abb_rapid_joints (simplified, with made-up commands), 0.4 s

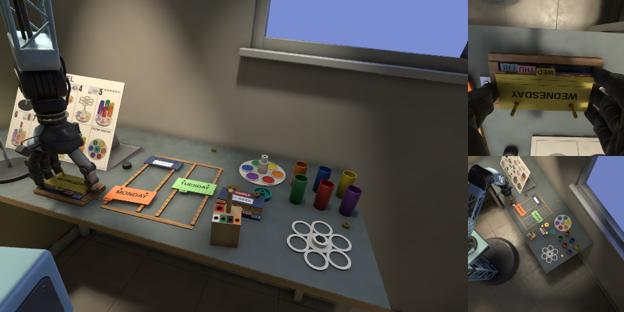R joints -7 48 15 113 -28 23 -32, 620 200 839, 0 1 -100, 25 97 1, 126, tips 0 -77 176, 30 71 178, 0 72 178, -30 71 178. Torso joints 580. Camera 55 -239 1268, 88 -4 -48, 1 -100 9
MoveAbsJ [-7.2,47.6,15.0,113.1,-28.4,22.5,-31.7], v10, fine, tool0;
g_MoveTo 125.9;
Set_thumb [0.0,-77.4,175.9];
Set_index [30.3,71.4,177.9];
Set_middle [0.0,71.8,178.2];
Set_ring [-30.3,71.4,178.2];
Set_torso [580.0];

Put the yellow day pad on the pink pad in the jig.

MoveAbsJ [-7.3,47.7,14.9,113.1,-28.4,22.4,-31.6], v10, fine, tool0;
g_MoveTo 131.0;
Set_thumb [0.0,-80.9,175.5];
Set_index [30.3,74.6,177.7];
Set_middle [0.0,75.0,178.1];
Set_ring [-30.3,74.6,178.0];
